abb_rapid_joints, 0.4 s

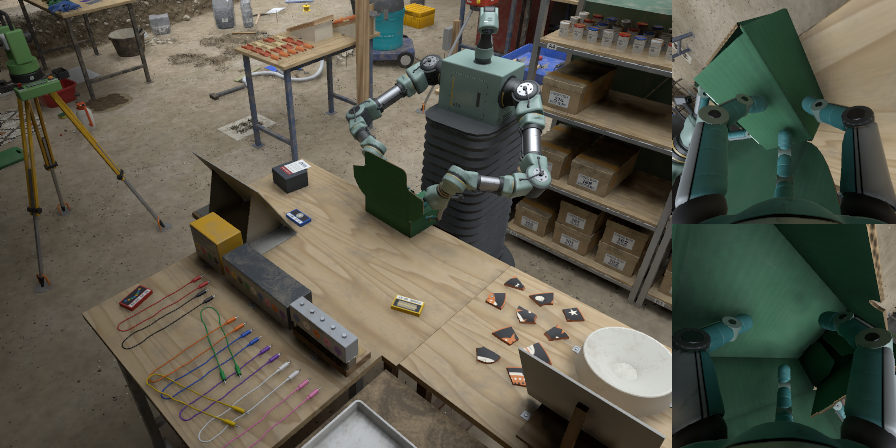R joints 60 28 -74 93 103 -78 -13, 494 -13 820, -1 51 -86, -3 86 51, 84, tips 0 -47 145, 45 25 146, -45 26 146. L joints 55 37 -54 91 118 -96 -22, 516 122 875, -3 -56 -83, 6 82 -56, 46, tips 0 32 147, 27 -14 146, -27 -14 146. Torso joints 361. Base. Camera 1853 1063 2030, -55 -58 -60, -70 71 -4
T_ROB_R: MoveAbsJ [60.3,28.3,-74.1,92.8,102.9,-77.6,-12.7], vmax, fine, tool0;
T_ROB_R: g_MoveTo 84.4;
T_ROB_R: Set_thumb [0.0,-47.4,145.4];
T_ROB_R: Set_index [44.7,25.5,146.3];
T_ROB_R: Set_middle [-44.8,25.8,146.4];
T_ROB_L: MoveAbsJ [55.4,37.0,-54.1,90.7,118.2,-96.3,-22.3], vmax, fine, tool0;
T_ROB_L: g_MoveTo 46.4;
T_ROB_L: Set_thumb [0.0,32.0,146.7];
T_ROB_L: Set_index [27.3,-14.1,145.6];
T_ROB_L: Set_middle [-27.3,-14.3,146.1];
Set_torso [361.2];
Set_base [0.0,0.0,0.0];

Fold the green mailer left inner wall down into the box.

T_ROB_R: MoveAbsJ [58.1,28.3,-73.4,91.0,102.4,-76.1,-16.3], vmax, fine, tool0;
T_ROB_R: g_MoveTo 108.5;
T_ROB_R: Set_thumb [0.0,-82.9,142.5];
T_ROB_R: Set_index [45.0,25.6,146.3];
T_ROB_R: Set_middle [-45.2,25.9,146.4];
T_ROB_L: MoveAbsJ [61.6,32.7,-63.9,92.5,111.2,-102.7,-9.2], vmax, fine, tool0;
T_ROB_L: g_MoveTo 49.2;
T_ROB_L: Set_thumb [0.0,31.6,146.2];
T_ROB_L: Set_index [28.3,-18.2,146.8];
T_ROB_L: Set_middle [-28.2,-17.2,147.0];
Set_base [0.0,-0.1,0.0];
